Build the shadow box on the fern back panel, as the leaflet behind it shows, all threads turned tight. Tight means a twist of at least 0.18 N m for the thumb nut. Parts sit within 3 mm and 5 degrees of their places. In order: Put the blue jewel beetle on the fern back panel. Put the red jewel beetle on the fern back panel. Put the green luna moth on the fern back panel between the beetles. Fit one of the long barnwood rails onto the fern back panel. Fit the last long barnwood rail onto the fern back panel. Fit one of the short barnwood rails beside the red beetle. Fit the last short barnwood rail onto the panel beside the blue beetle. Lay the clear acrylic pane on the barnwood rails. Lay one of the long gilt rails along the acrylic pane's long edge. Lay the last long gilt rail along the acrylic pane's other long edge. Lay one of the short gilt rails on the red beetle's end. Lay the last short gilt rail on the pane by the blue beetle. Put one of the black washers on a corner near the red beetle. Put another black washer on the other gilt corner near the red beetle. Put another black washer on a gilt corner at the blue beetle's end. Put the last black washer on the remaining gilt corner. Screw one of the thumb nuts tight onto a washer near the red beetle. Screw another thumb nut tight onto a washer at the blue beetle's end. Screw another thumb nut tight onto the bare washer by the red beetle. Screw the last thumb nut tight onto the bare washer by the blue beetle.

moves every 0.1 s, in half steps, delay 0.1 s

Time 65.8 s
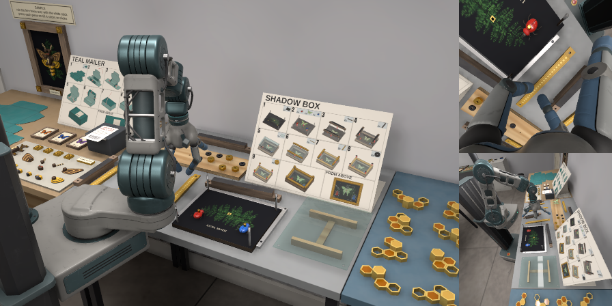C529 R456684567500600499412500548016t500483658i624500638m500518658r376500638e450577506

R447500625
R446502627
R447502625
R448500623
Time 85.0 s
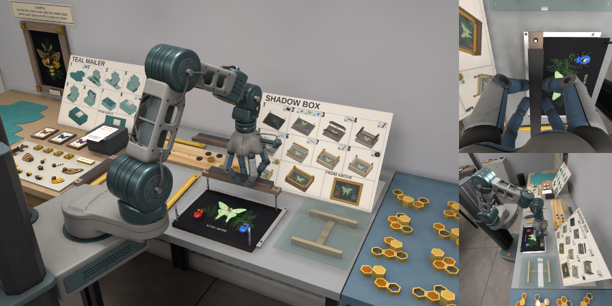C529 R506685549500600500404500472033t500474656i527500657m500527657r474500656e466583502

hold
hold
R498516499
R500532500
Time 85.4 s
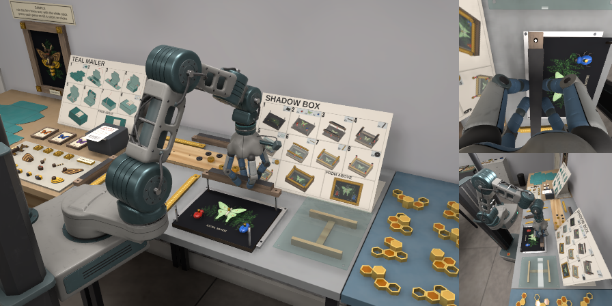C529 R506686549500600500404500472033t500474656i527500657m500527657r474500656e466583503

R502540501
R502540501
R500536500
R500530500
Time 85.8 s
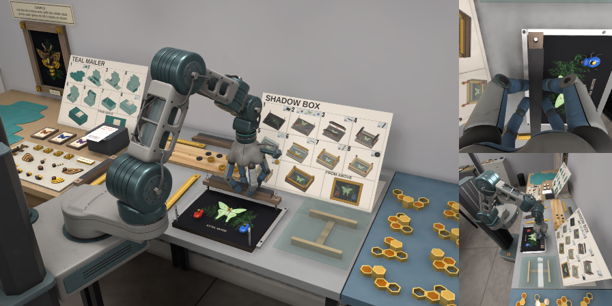C529 R506694550500600500404500472033t500474656i527500657m500527657r474500656e469586505

R500526500501500498500
R500522500
R500512500
R500504500
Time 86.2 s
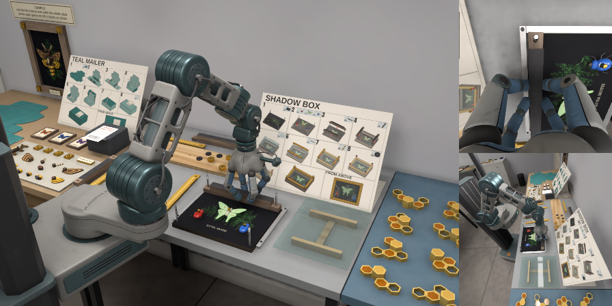C529 R506700550500600500404500472033t500474656i527500657m500527657r474500656e470588508

hold
Rt500512495m501479489
R500498500m501479489
R500492500498500499500m501479489
R502482501497500497500m501479489
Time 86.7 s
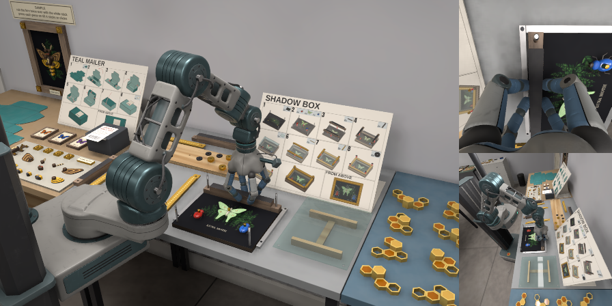C529 R506700549500600500404500472033t500474656i527500657m500527657r474500656e470588508

R501478503498500495500m501479489
R501480503m501479489
R500496500m501479490
R502512501m501479490
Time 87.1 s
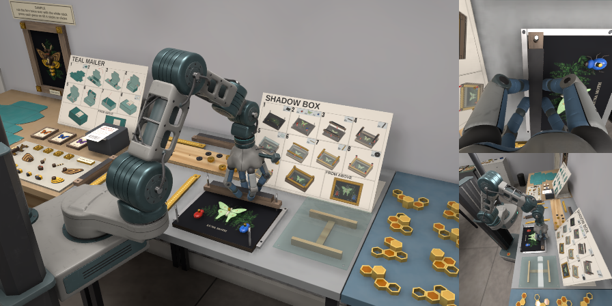C529 R506697550503600498404502472033t500474656i527500657m500527656r474500656e468586507

R500522500m501479490
R500522500i478500489m501479490
R500514500m501479490
R500504500499498497500m501479490
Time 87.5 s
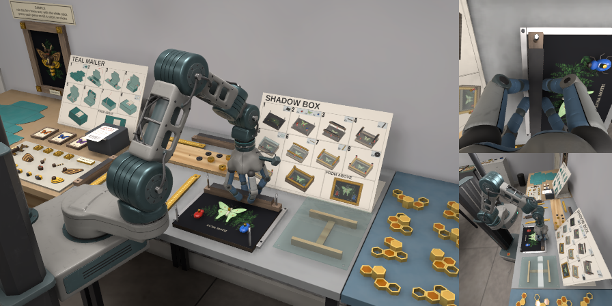C529 R506700550503600499404502472033t500474656i527500657m500527656r474500656e470587509

Rm501479490
Rm501479490
R499502502500500500500m502479490
Rm502479490
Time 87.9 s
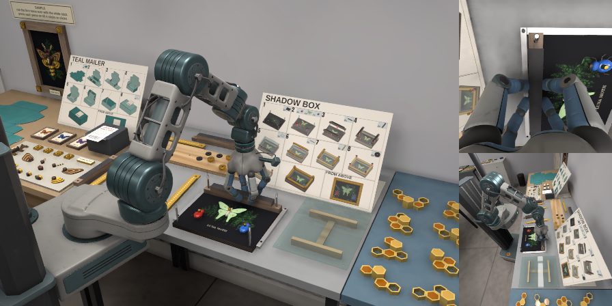C529 R506700550503600498404503471033t500474656i527500657m500526656r474500656e470588509

Rm502479490
R500498500497500497500m502479490
R500494500496500494500m502479490
R500488500495500491500m502479490
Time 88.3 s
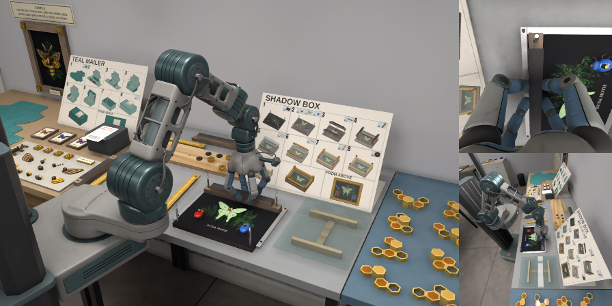C529 R506700550504600498404503472033t500474656i527500657m500526656r474500656e469587509

R500484500494500489500m502479490
R503486499496500490500m502479490
R503490499497500492500m502479490
R504502500498500495500m502479490
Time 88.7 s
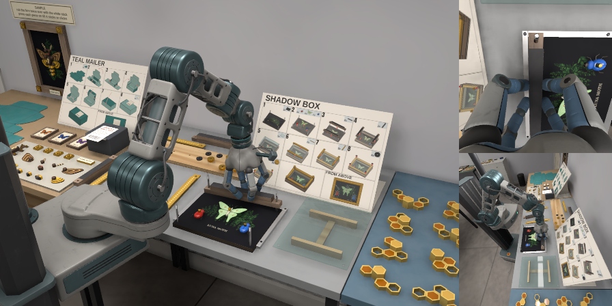C529 R506698550509599495404507471033t500474656i527500657m500526656r474500656e467586510

R504512500m502479490
R503520497m502479490
R503524497m502480490
R503518499m502480491
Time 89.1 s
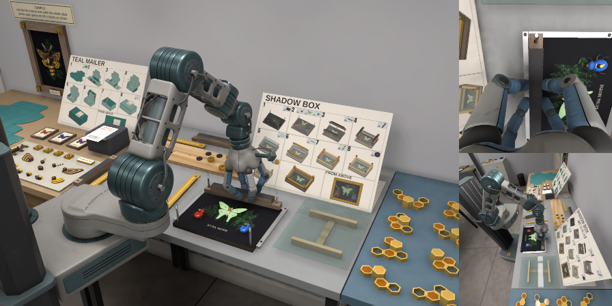C529 R506699550511599495405509471033t500474656i527500657m500526656r474500656e467587511

Rm502480491
Rm502480491
Rm502480491r519500491
R501508498m502480491
R500500500m502480491
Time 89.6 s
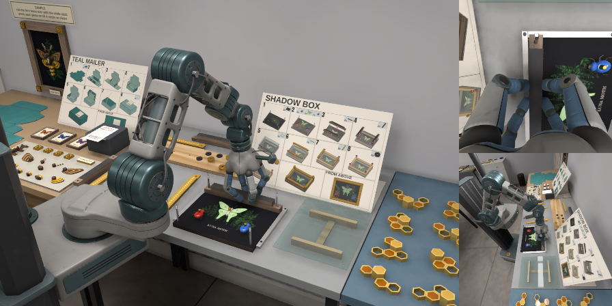C529 R507700550511599495405509471032t500474656i526500657m500526656r474500656e467587511

R500492500497500497500m502480491
R501482503m502480491
R501480503497500497500m502480491
R502494501m502480491
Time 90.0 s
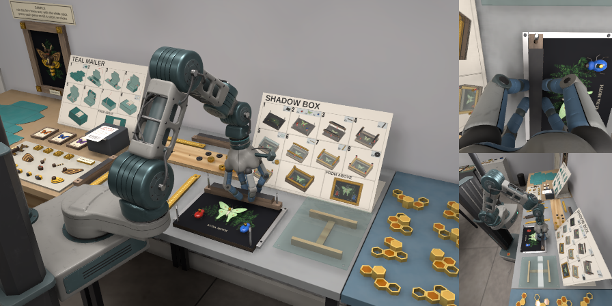C529 R506698550512599493405509471033t500474656i526500657m500526656r474500656e466586511

R502510501m502480490
R502518501501500498500m502480491
R502520501m502480491
R500516500m502480491
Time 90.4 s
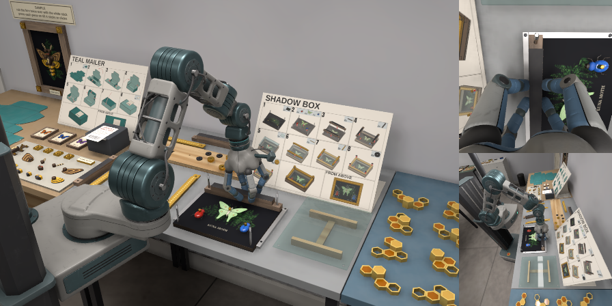C529 R507700550513599493405510471033t500474656i526500657m500526656r474500656e467587512

Rm502480491
Rm502480491
Rm502480491
Ri478499489m502480491r519499492
R500504500i478499489m502480491r519499492
R502496501i478499489m502480491r519499492
R502488501m502480491
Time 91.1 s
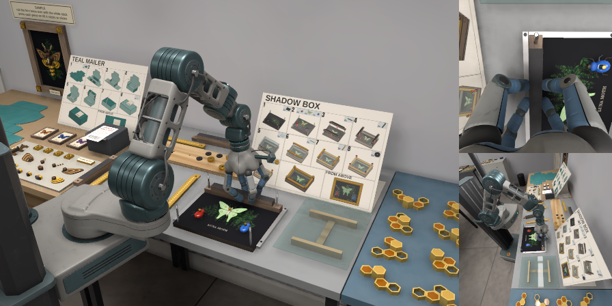C529 R507700550512599494405510471033t500474656i526500657m500526656r474500656e467587512

R502482501m502480491r519499491
R502480501i478499489m502480491r520499491
R502482501499500497500i478499489m502480491r520499491
R502494501i478499489m502480490r520499491
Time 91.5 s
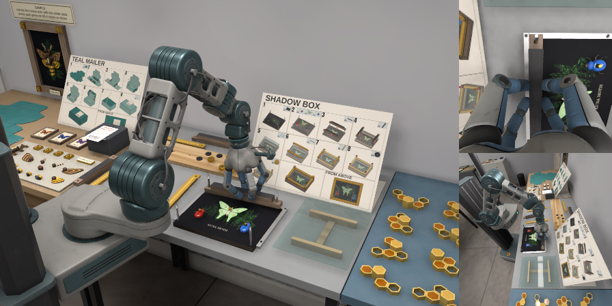C529 R507698550513599493405510471033t500474656i526500656m500526656r474500656e466586511

R503510499i478499489m502480490r520499491
R503520499i478499489m502480491r520499491
R503522499i478499489m502480491r520499491
R502514501i478499489m502480491r520499491
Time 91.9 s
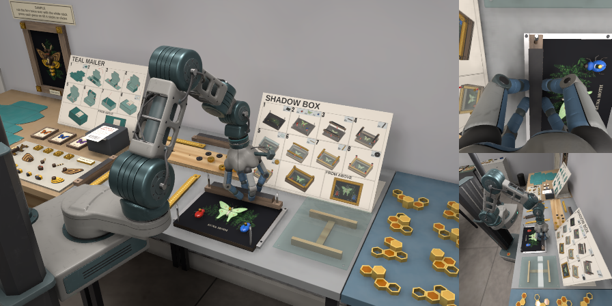C529 R507699550513599493405511471033t500474656i526500656m500526656r474500656e466586512

Ri478499489m502480491r519499491
Ri478499488m502480490r519499491
Ri478499488m502480490r519499491
R500504500t500509496i482499491m502484493r516499493
R500502500t500504499i493500497m501494498r506500498
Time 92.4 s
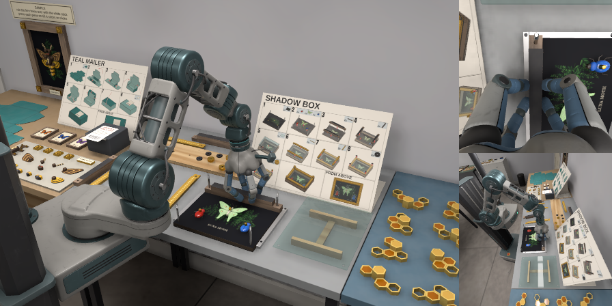C529 R507700550513599494405510471033t500474656i526500656m500526656r474500656e467587513

Rt500499500i501500500m500501500r499500500
Rt500497500i503500500m500503500r497500500
R500498500t500495500i505500500m500505500r495500500
R500478500498500499500t500494500i506500500m500506500r494500500
R498452506t500494501i506500501m500506501r494500501
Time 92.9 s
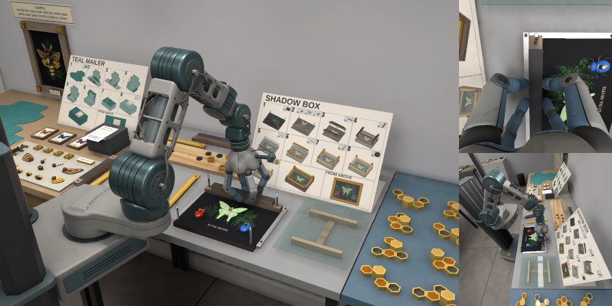C529 R507700550513599493405511471041t500470657i531500657m500530656r470500656e466586512

R485440537i503500501m500503501r496500501e480488496
R468444573501500503500t500499501r498500501e482496518
R456464603502500505500e489504547
R452486619502500505500e496516569
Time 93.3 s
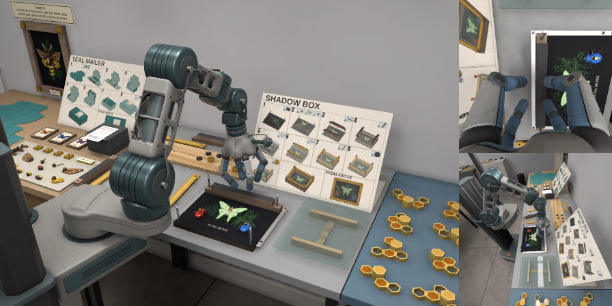C529 R504689558513599493405510472050t500465658i535500658m500534657r466500657e463584512

R450500624502500505500
R450500624502500505500
R458500625504500506500
R467500629504500506500
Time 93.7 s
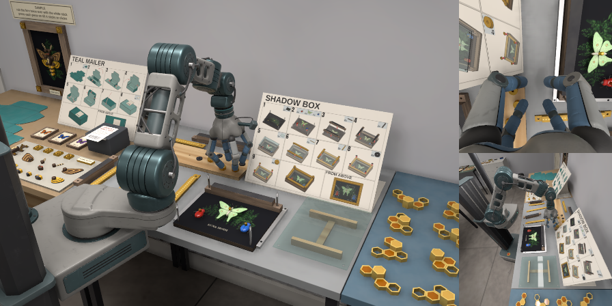C529 R493688583509599495404507472049t500466658i535500658m500534657r465500658e462588529

R481500632504500506500
R491502634505500504500
R500502634505500504500
R505500631505500504500
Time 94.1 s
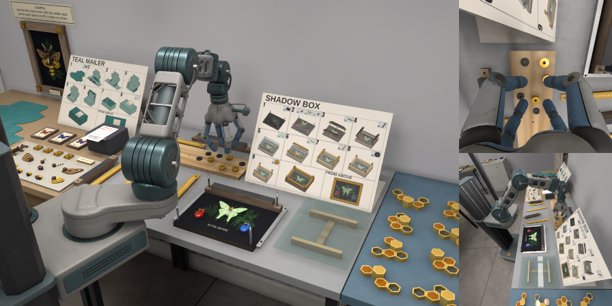C529 R488688611505600497404504472049t500466658i535500658m500534657r465500658e463597549

R506500628505500504500
R507500621505500504500
R506500597
R505500567504500502500
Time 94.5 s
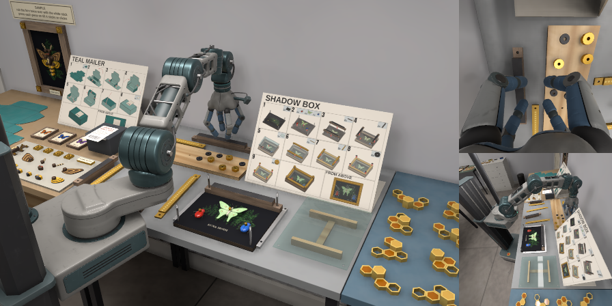C529 R489688638501600499404500472049t500466658i535500658m500534657r465500658e463612572

R504498534
R504498512
hold
hold
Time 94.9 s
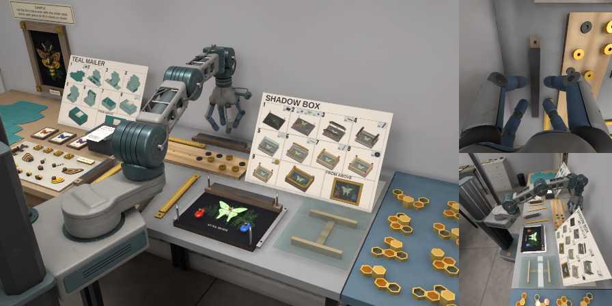C529 R489688647500600500404500472049t500466658i535500658m500534657r465500658e461621581

R500516500
R501534498
R501546498e506522500
R502548501
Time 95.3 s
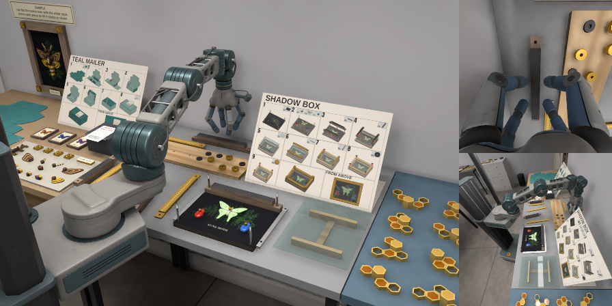C529 R489691647500600500404500472049t500466658i535500658m500534657r465500658e462621581

R500546500
R500538500
R500528500
R500520500
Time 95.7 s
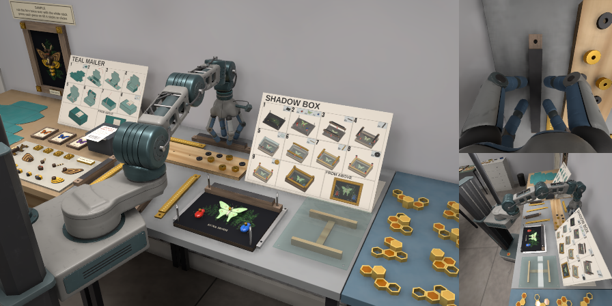C529 R489701647500600500404500472049t500466658i535500658m500534657r465500658e462626581

hold
hold
R500500500
hold
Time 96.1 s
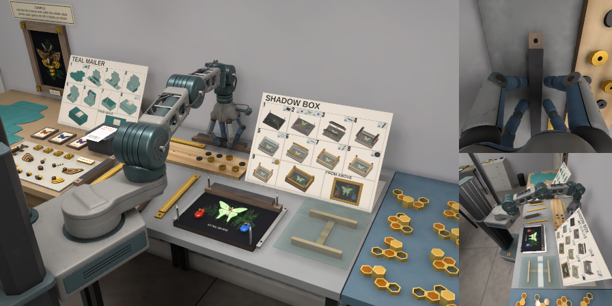C529 R489703647500600500404500472049t500466658i535500658m500534657r465500658e462627581

Rt500506500i494500500m500495500r505500500
R500500500
Rt500506500i494500500r505500500
Rt500506500i494500500m500495500r505500500
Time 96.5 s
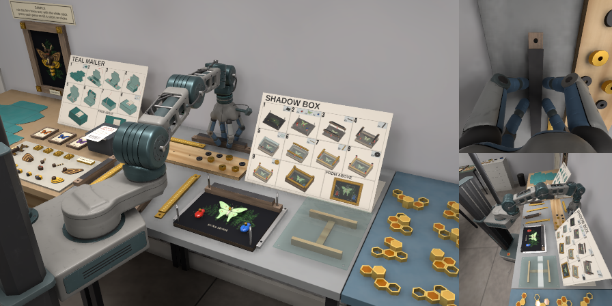C529 R489703647500600500404500472041t500471658i530500658m500531657r469500658e462627581

Rt500502499i499500499m500495500r505500500
Ri500500499m500501500r505500500
Rt500505498i494500498m500496498r504500498
Rt500511496i484500494m500487495r512500495
Rt500516493i476500489m500478490r520500490
R500496500t500517493i475500488m500476489r522500489
